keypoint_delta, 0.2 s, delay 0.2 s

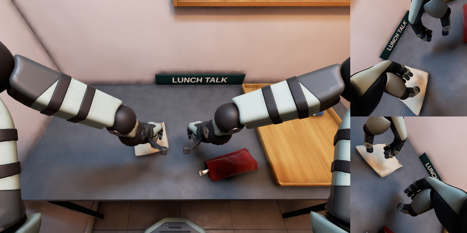R 68 544 300, -1 100 -9, -30 8 95, 28, tips 13 19 104, 18 60 105, 4 60 105, -10 60 102. L -68 545 297, 1 100 -9, -30 -8 -95, 29, tips 13 -19 104, 18 -60 105, 4 -60 105, -10 -60 102. Base. Head 0 53. Camera 651, 0 80 61, 100 0 0

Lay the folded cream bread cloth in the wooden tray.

R437533516517498488490500514t500491500i500509500m500509500r500510500 L461532503502501486503502520t500509500i500491500m500491500r500490500 B500500500
